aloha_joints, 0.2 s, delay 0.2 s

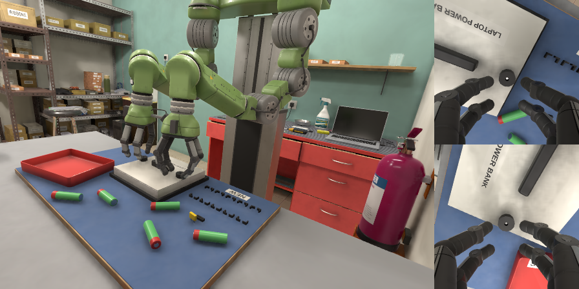R joints -18 -17 74 50 124 135 119, 485 -86 76, 4 -8 -100, 89 46 0, 36, tips 18 -26 146, 18 26 147, -18 26 147, -18 -26 147. L joints -15 -10 55 70 53 -143 2, 495 99 76, 8 3 -100, -37 93 0, 36, tips 18 26 146, 18 -25 146, -18 -25 146, -18 25 146. Torso joints 706. Base. Camera 878 488 314, -78 -55 -28, -59 80 9
[-0.266, -0.179, 0.956, 1.227, 0.924, -2.500, 0.031, 0.28, 0.018, 0.026, 0.146, 0.018, -0.025, 0.146, -0.018, -0.025, 0.146, -0.018, 0.025, 0.146, -0.323, -0.294, 1.297, 0.870, 2.166, 2.362, 2.073, 0.28, 0.018, -0.026, 0.146, 0.018, 0.026, 0.147, -0.018, 0.026, 0.147, -0.018, -0.026, 0.147, 0.706, 0.000, 0.000, 0.000]

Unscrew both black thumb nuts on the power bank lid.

[-0.266, -0.173, 0.912, 1.241, 0.885, -2.448, -0.007, 0.28, 0.018, 0.026, 0.147, 0.018, -0.026, 0.146, -0.018, -0.026, 0.146, -0.018, 0.026, 0.146, -0.323, -0.287, 1.252, 0.888, 2.194, 2.322, 2.102, 0.29, 0.018, -0.026, 0.146, 0.018, 0.026, 0.147, -0.018, 0.026, 0.147, -0.018, -0.026, 0.147, 0.706, 0.000, 0.000, 0.000]
